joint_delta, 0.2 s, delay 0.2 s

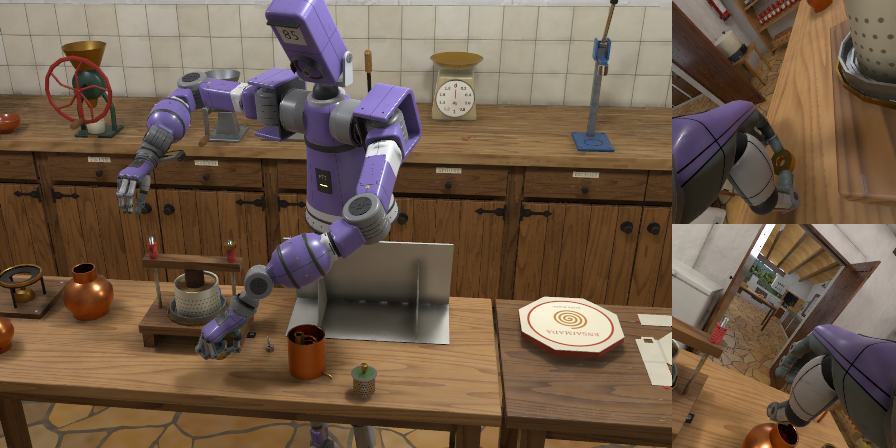R joints 96 95 -99 123 47 -17 41, 449 -330 1101, 43 15 -89, 86 24 46, 32, tips 15 23 125, 24 70 126, 6 70 125, -10 40 66. L joints 77 27 -96 67 61 -30 23, 572 77 857, 0 0 -100, -85 53 0, 14, tips 17 -26 107, 17 -66 108, 6 -44 68, -10 -40 59. Torso joints 522. Base. Camera 1653 1230 1959, -72 -54 -43, -59 81 -2

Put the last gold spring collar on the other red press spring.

R500500500500500500500501t500501500i500500500m500500500r500500499 L505505502510502493501486t500494498i501509496m500500496r500499497 B500500500
